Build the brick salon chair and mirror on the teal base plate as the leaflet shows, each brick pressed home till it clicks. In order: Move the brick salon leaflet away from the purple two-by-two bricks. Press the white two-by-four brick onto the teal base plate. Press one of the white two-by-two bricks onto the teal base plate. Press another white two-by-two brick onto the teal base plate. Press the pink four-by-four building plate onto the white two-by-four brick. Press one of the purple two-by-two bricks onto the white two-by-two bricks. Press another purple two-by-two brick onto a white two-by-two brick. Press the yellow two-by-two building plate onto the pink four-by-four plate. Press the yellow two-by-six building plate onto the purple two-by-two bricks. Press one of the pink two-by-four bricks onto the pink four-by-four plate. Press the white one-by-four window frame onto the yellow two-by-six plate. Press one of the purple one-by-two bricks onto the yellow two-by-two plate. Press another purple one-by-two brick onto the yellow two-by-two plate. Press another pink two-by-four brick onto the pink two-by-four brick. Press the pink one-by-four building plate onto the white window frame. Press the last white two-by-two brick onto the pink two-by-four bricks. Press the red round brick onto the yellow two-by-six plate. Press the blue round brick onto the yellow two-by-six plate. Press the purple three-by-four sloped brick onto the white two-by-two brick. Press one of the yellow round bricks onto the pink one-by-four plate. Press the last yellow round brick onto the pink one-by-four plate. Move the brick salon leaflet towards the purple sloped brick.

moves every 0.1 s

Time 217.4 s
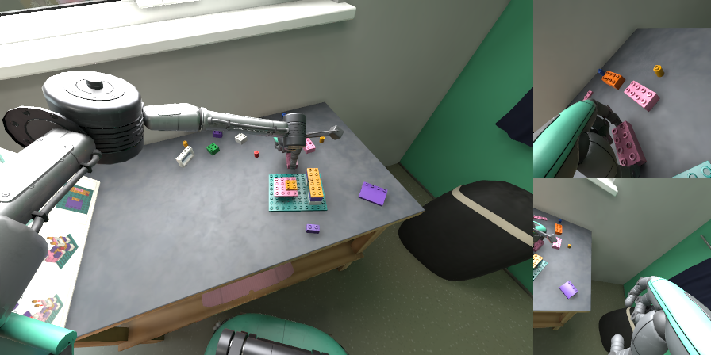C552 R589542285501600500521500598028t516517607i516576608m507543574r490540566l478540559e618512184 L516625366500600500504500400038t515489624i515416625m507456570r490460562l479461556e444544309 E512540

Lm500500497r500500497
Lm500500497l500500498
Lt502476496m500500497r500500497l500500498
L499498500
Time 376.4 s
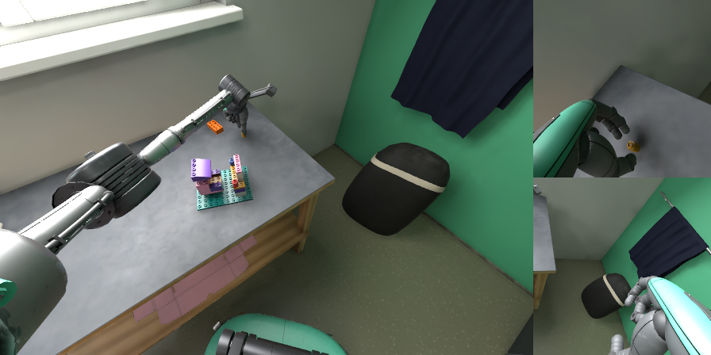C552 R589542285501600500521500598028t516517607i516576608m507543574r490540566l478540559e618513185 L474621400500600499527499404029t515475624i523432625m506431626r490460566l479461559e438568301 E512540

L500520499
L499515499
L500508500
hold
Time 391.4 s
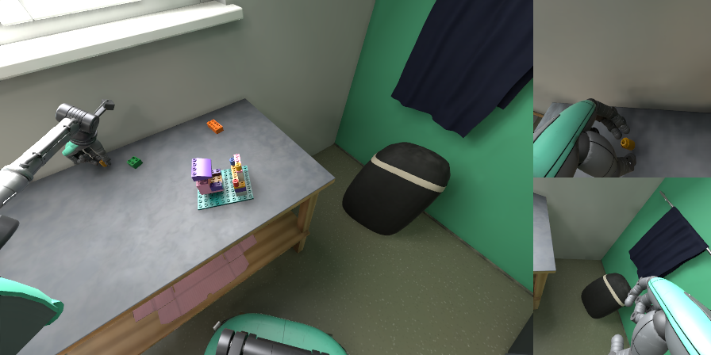C552 R589542285501600500521500598028t516517607i516576608m507543574r490540566l478540559e618513185 L357625367500600500597500475028t515474624i524432625m506432625r490460566l478461560e393565276 E512540

Lt500496500i500504500m500504500
Lt500494500i500506500m500506500
Lt500495500i500506500m500506500
Lt500496500i500505500m500505500
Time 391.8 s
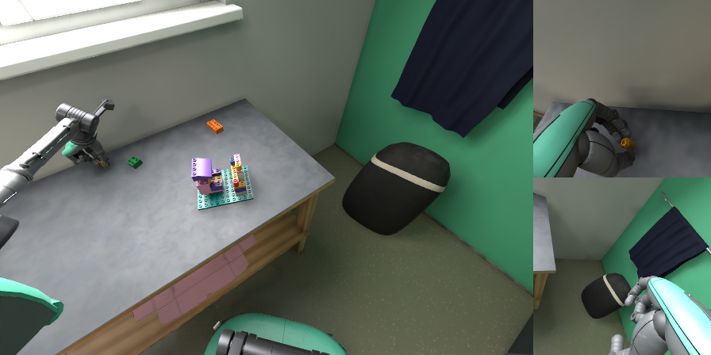C552 R589542285501600500521500598028t516517607i516576608m507543574r490540566l478540559e618513185 L357625367500600500597500475015t515468625i524438626m506439626r490460566l478461560e393565277 E512540

Lt500495500i500506500m500506500
Lt500495500i500506500m500506500
Lt500499500i500506500m500506500
Lt500496499i499502499m500502499
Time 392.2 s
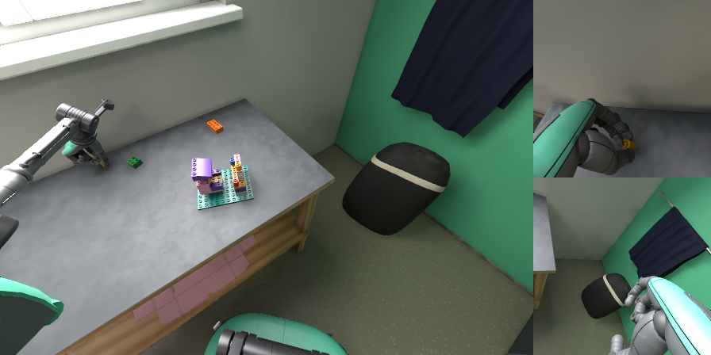C552 R589542285501600500521500598028t516517607i516576608m507543574r490540566l478540559e618513185 L357624367500600500597500475009t515468625i524443626m506444626r490460566l478461560e393565277 E512540

Lt501490496i499503497m500503497r500499498l501500498
Lt501484494i499504497m500504496r500500497
Lt501486495i499506498r500500497l501500497
Lm500506497r500500497
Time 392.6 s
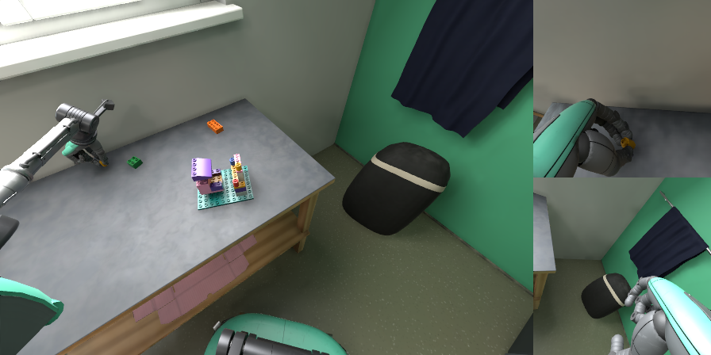C552 R589542285501600500521500598028t516517607i516576608m507543574r490540566l478540559e618513185 L357625367500600500597500475007t515464624i524441626m506443625r490460563l479461557e393565276 E512540

Lt501489497i498508498r500500497l501500498
Li498508497r500500497l501500498
hold
L501498499r500499497l500500498
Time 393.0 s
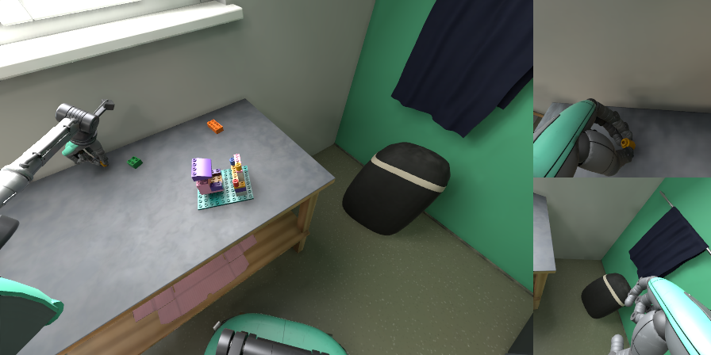C552 R589542285501600500521500598028t516517607i516576608m507543574r490540566l478540559e618513185 L357625367500600500597500475007t515465624i524442625m506443625r490460560l479461555e393565276 E512540

L506489499500501500500e494493496
L513480498500503500500m499505498r500499498l500500498
L528477495500507500500
L542479493500510499500t501488496r500499498l500499498
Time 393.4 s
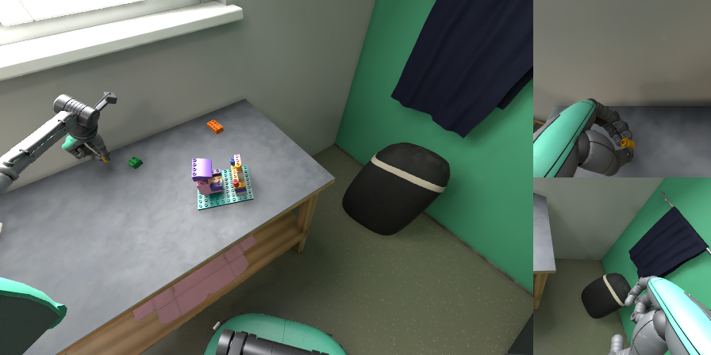C552 R589542285501600500521500598028t516517607i516576608m507543574r490540566l478540559e618513185 L366617366500600500595501468007t515465624i524442625m506443625r490459558l479461552e389562273 E512540

L550481492499511499500
L553483492499512499500
L554484492500513500500r499498499l500499499
L554485492500512500500
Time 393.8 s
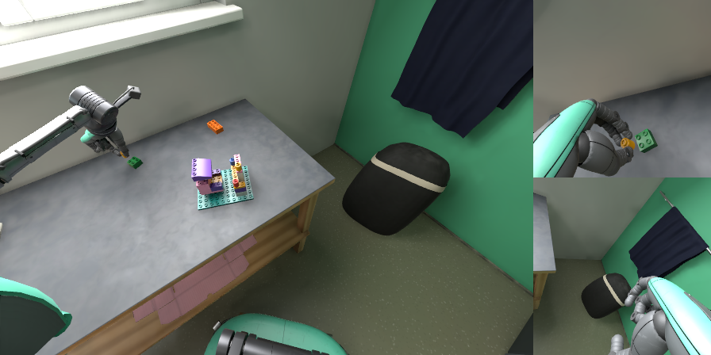C552 R589542285501600500521500598028t516517607i516576608m507543574r490540566l478540559e618513185 L389609363499600500588501452007t515465624i524442625m506443625r490457556l478459551e385560268 E512540

L554485492499512499500e500498502
L555484492499512499500
L554484492499512499500
L555485493500513499500
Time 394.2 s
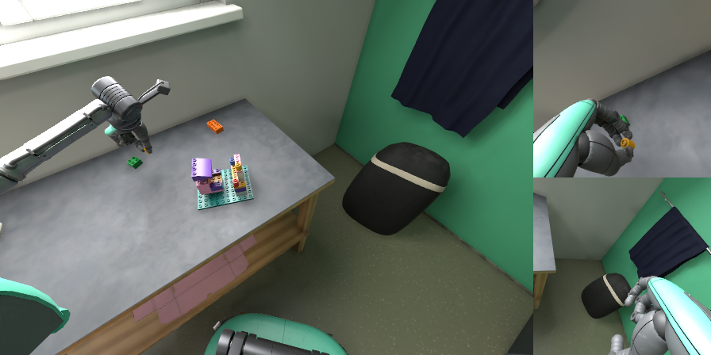C552 R589542285501600500521500598028t516517607i516576608m507543574r490540566l478540559e618513185 L412603359500600500578500437007t515465624i524442625m506443625r490457556l478459551e386560270 E512540

L554485493500513500500
L554484492500512500500
L554484492499512499500
L554484492499512499500e518508518
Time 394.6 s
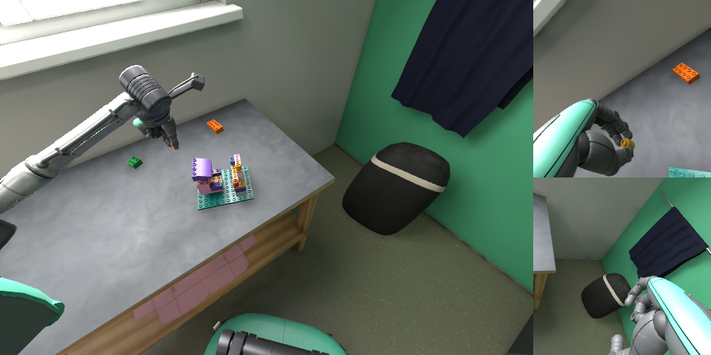C552 R589542285501600500521500598028t516517607i516576608m507543574r490540566l478540559e618513185 L436596356500600500565500424007t515465624i524442625m506443625r490457556l478459551e392565276 E512540

L554485492500512500500
L553485492500512500500
L554485492500512499500
L554487492500512499500
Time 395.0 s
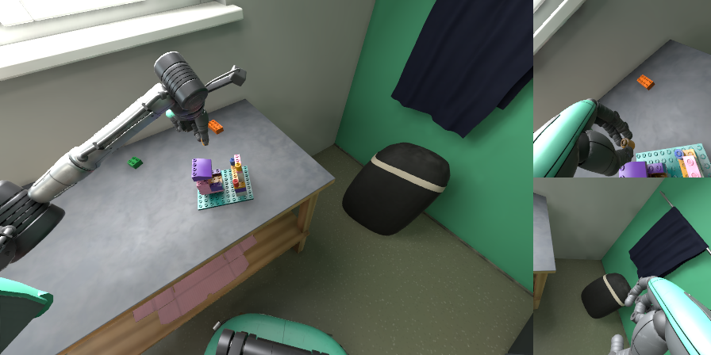C552 R589542285501600500521500598028t516517607i516576608m507543574r490540566l478540559e618513185 L459590352500600500550500413007t515465624i524442625m506443625r490457556l478459551e403569285 E512540

L551496493500512500500
L546507493500511500500e524506513
L530518495500507499500
L513524498500503499500
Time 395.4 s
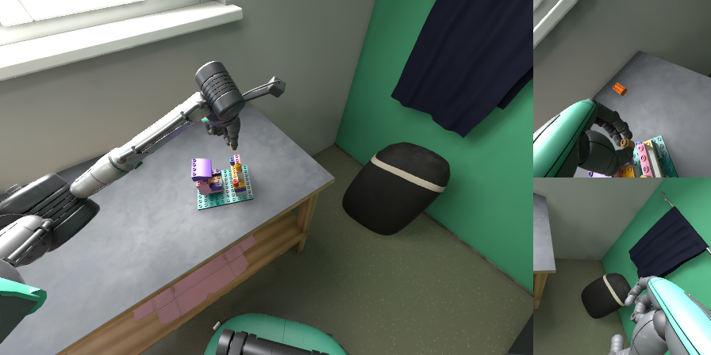C552 R589542285501600500521500598028t516517607i516576608m507543574r490540566l478540559e618513185 L476594350500600500538500408007t515465624i524442625m506443625r490457556l478459551e413572290 E512540

L502517499
hold
L500500500
L500500500
hold
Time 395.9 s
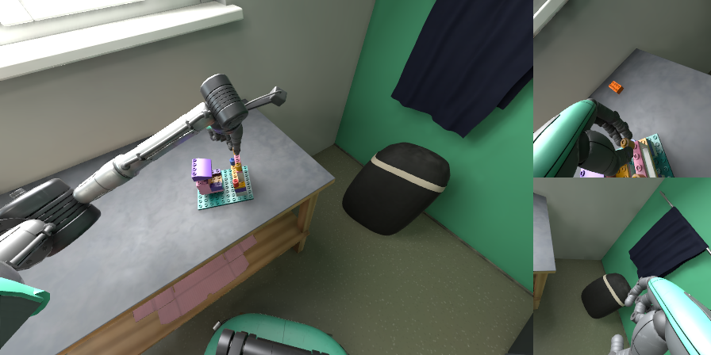C552 R589542285501600500521500598028t516517607i516576608m507543574r490540566l478540559e618513185 L476597350500600500538500408007t515465624i524442625m506443625r490457556l478459551e413574289 E512540

L500502500
L500503500501501501500
L500504500
L500504500
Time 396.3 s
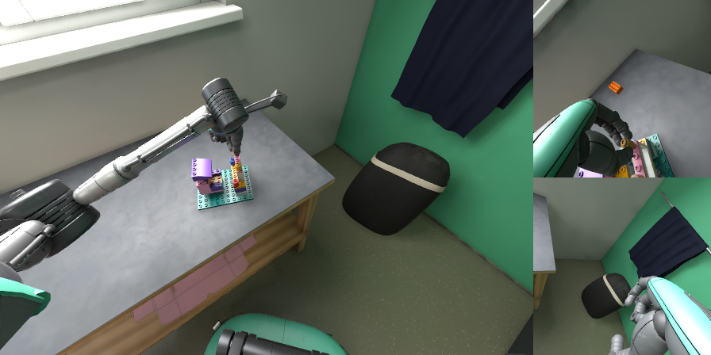C552 R589542285501600500521500598028t516517607i516576608m507543574r490540566l478540559e618513185 L476598350499600501537501407007t515465624i524442625m506443625r490457556l478459551e412574288 E512540

L500504500
L500504500
hold
hold
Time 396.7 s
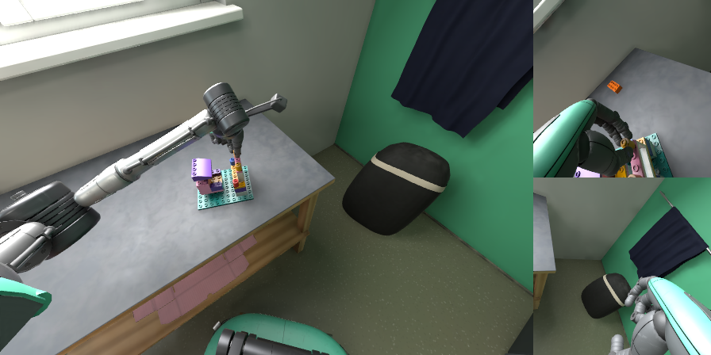C552 R589542285501600500521500598028t516517607i516576608m507543574r490540566l478540559e618513185 L476600350499600501537501407007t515465624i524442625m506443625r490457556l478459551e412575288 E512540

hold
L500501500
L500502500
hold
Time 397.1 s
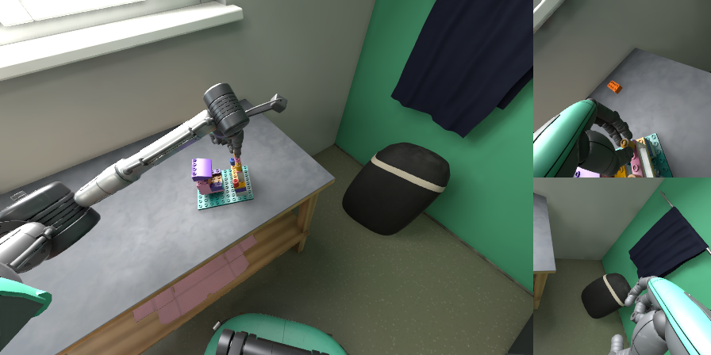C552 R589542285501600500521500598028t516517607i516576608m507543574r490540566l478540559e618513185 L476600350499600501537501407007t515465624i524443625m506443625r490457556l478459551e412575288 E512540

hold
L500502501501500500500t502482493i498511496m500507497
L499502501t503480493i497512496
Lm500508497
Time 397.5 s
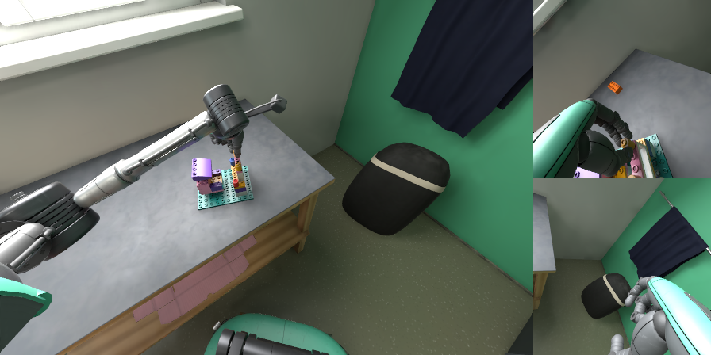C552 R589542285501600500521500598028t516517607i516576608m507543574r490540566l478540559e618513185 L476600350499600502537502407006t515464624i524443625m506444625r490457556l478459551e412575288 E512540

L498502501
Lt502480492i498512495l500499500
L499502499
hold
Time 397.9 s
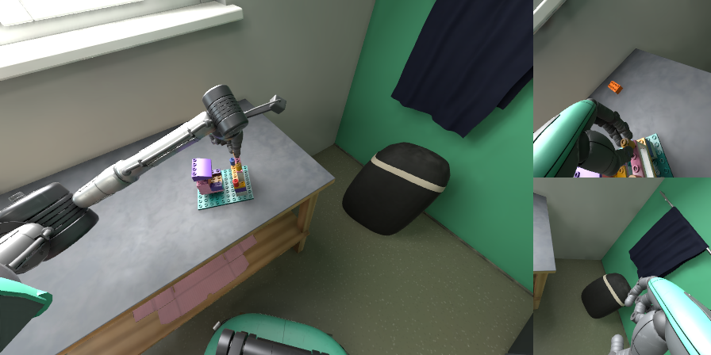C552 R589542285501600500521500598028t516517607i516576608m507543574r490540566l478540559e618513185 L476600350499600502537502407006t515464624i525443625m506444625r490457556l478458551e412575287 E512540

L501501498
L502501499
L502500500
L501500502
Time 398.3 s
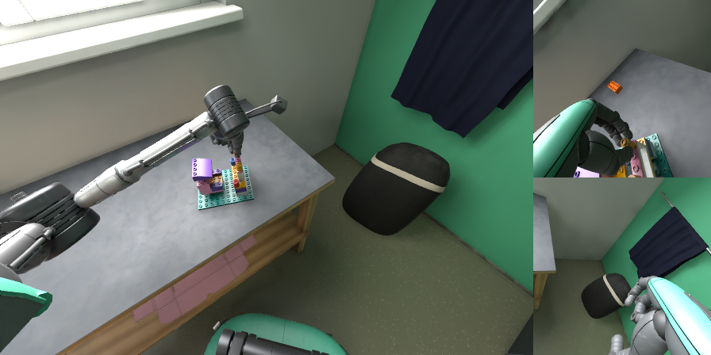C552 R589542285501600500521500598028t516517607i516576608m507543574r490540566l478540559e618513185 L476600350499600502537502407006t515464624i525443625m506444625r490457556l478458551e412575288 E512540

hold
L500501501
L499501500
L499503499
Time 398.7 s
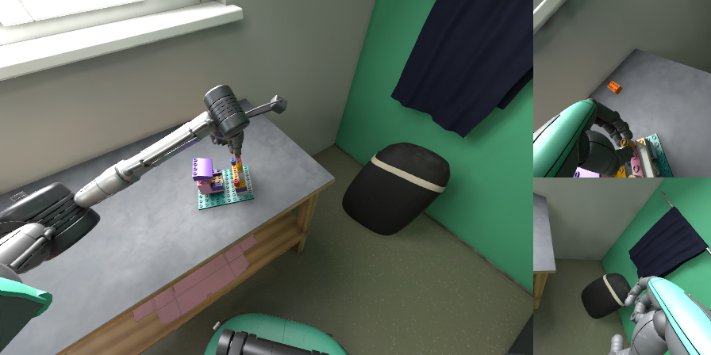C552 R589542285501600500521500598028t516517607i516576608m507543574r490540566l478540559e618513185 L476600350499600502537502407006t515464624i525443625m506444625r490457556l478458551e412575288 E512540

L499505500
L499507500
L499507500
L499507500
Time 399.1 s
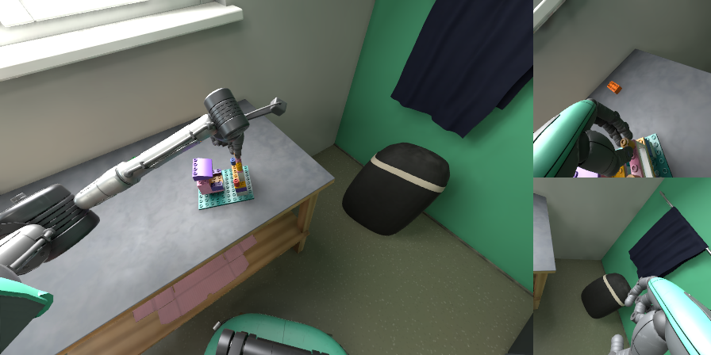C552 R589542285500600500521500598028t516517607i516576608m507543574r490540566l478540559e618513185 L476601351499600503537503407006t515464624i525443625m506444625r490457556l478458551e412575288 E512540

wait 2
L499505500
L499503500
L499502500
Lt502485495i497509497m500505498
L499501500t501495499i499503499m500502499
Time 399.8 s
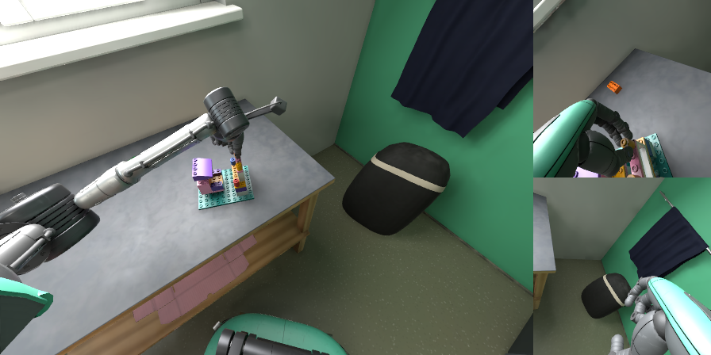C552 R589542285500600500521500598028t516517607i516576608m507543574r490540566l478540559e618513185 L476601350499600502537502407007t515465624i524442625m506444625r490457556l478458551e412575287 E512540

Lt500501500i500499500m500499500
Lt500501500m500499500
Lt500501500i500498500m500498500
Lt500502500i500498500m500497500
Lt500505500i500494500m500493500r500501501l500501501
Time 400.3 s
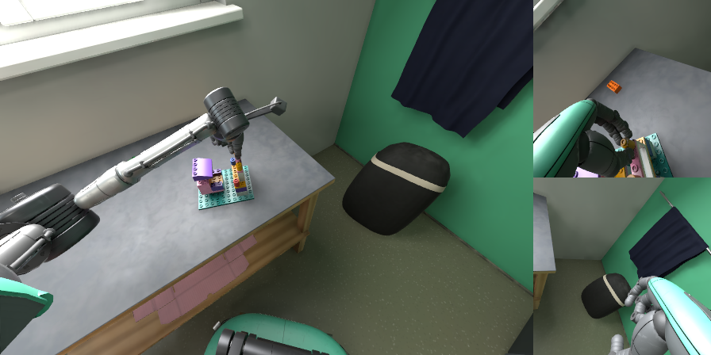C552 R589542285501600500521500598028t516517607i516576608m507543574r490540566l478540559e618513185 L476601350499600502537502407012t515467624i525440626m506441625r490457556l478458551e412575287 E512540

Lt500505500r500501502l501503503
Lt500503500i499496500r500502506l501503505
Li499499500r500501504l501501506
Lr500501506l501500504
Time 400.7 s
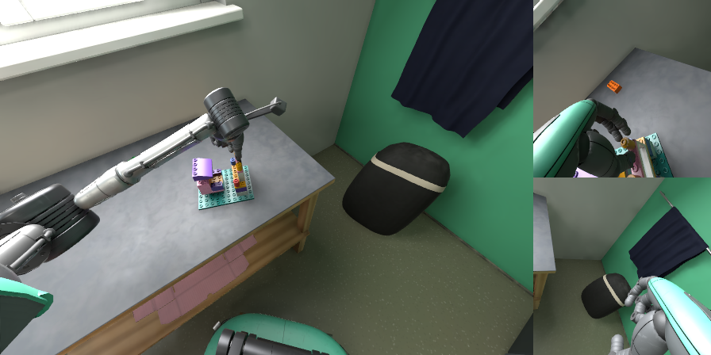C552 R589542285501600500521500598028t516517607i516576608m507543574r490540566l478540559e618513185 L476601350499600502537502407021t515472624i524435625m506436625r490459560l478461555e412575287 E512540

Lr500501505l501500503
Lr500502503
Lr500500502l500500502
L500498500r500500501
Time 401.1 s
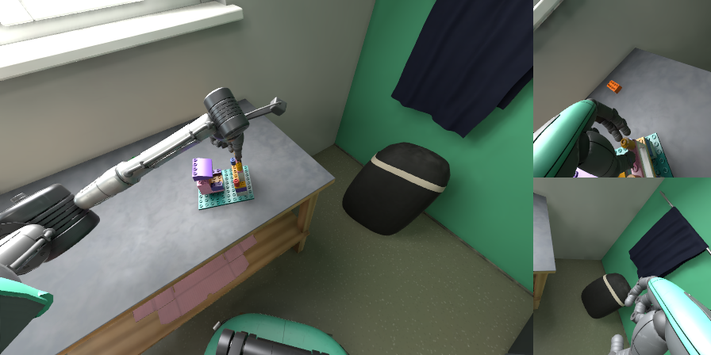C552 R589542285501600500521500598028t516517607i516576608m507543574r490540566l478540559e618513185 L476601350499600502537502407022t515472624i524435625m506436625r490460565l479461559e412575287 E512540

L500494500
L500489500
L500484500
L500481500
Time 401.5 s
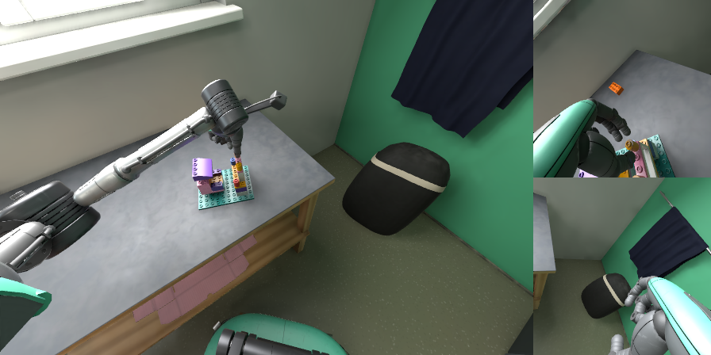C552 R589542285501600500521500598028t516517607i516576608m507543574r490540566l478540559e618513185 L476597350499600502537502407022t515472624i524435625m506436625r490460566l478461560e413574288 E512540

L500479499e502491508
L500479499
L500486500
hold
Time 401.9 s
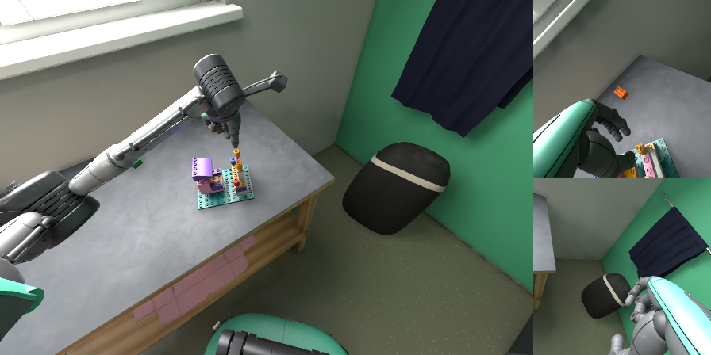C552 R589542285501600500521500598028t516517607i516576608m507543574r490540566l478540559e618513185 L476589350499600502537502407021t515472624i524435625m506435625r490460566l478461560e413571291 E512540

hold
hold
B498498505
B492493518
B485486536
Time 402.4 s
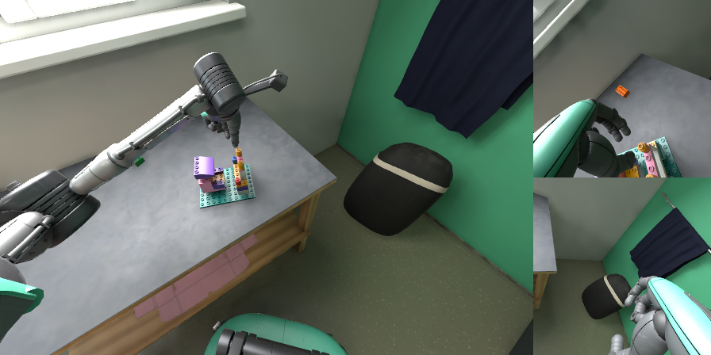C552 R589542285501600500521500598028t516517607i516576608m507543574r490540566l478540559e618512184 L476589350499600501537502407021t515472624i524435625m506435625r490460566l478461560e414571290 E512540

B480480551
B477477559
B476477559
B479480552
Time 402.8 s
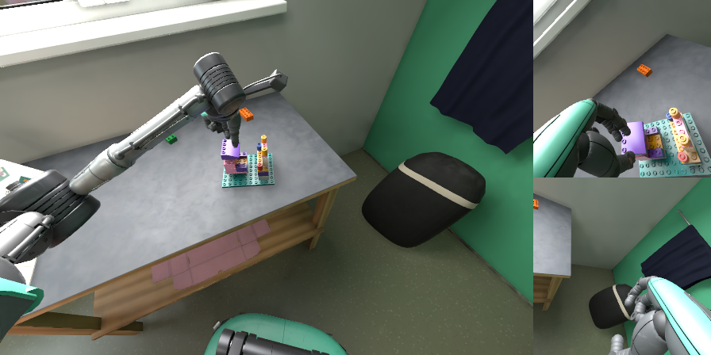C552 R589542285501600500521500598028t516517607i516576608m507543574r490540566l478540559e619513186 L476589350499600502537502407021t515472624i524435625m506435625r490460566l478461560e412571288 E512540

B485485538
B493492520
hold
hold
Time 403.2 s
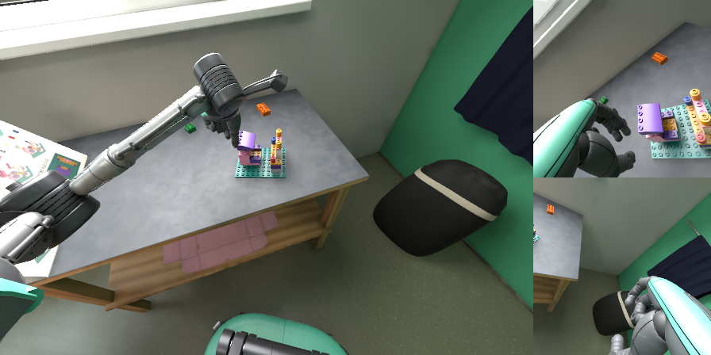C552 R589542285500600500521500598028t516517607i516576608m507543574r490540566l478540559e618513185 L476589350499600502537502407021t515472624i524435625m506435625r490460566l478461560e413571291 E512540

hold
hold
hold
hold
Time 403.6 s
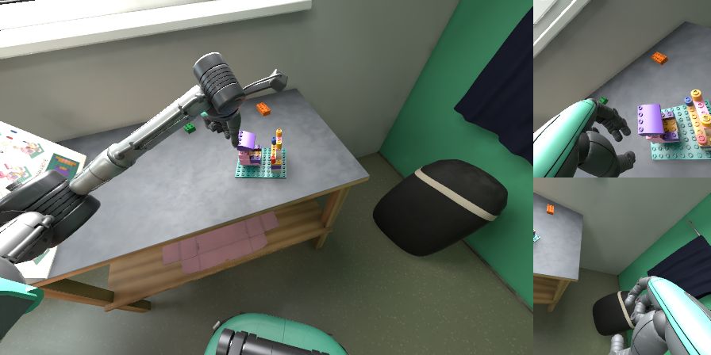C552 R589542285501600500521500598028t516517607i516576608m507543574r490540566l478540559e618513185 L476589350499600502537502407021t515472624i524435625m506435625r490460566l478461560e413571291 E512540

hold
hold
hold
hold
E512498
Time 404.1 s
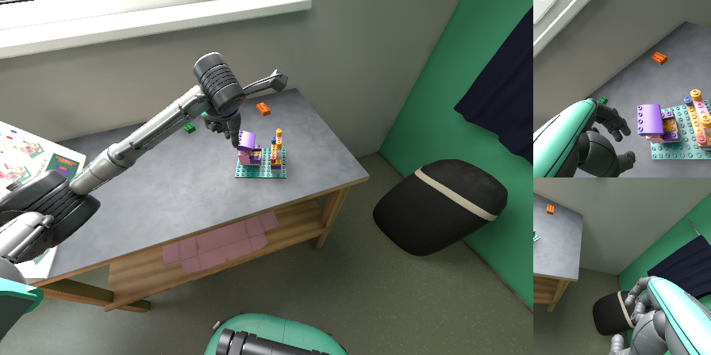C552 R589542285501600500521500598028t516517607i516576608m507543574r490540566l478540559e618513185 L476589350499600502537502407021t515472624i524435625m506435625r490460566l478461560e413571291 E512540

E537493
E563488
E576485
E565487
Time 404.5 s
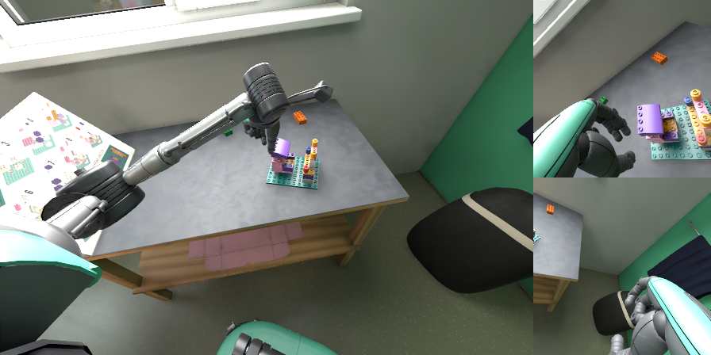C549 R599543266501600500540500592028t516517607i516576608m507543574r490540566l478540559e606514161 L501590352499600502518502402021t515472624i524435625m506435625r490460566l478461560e427572307 E524538

hold
hold
hold
hold
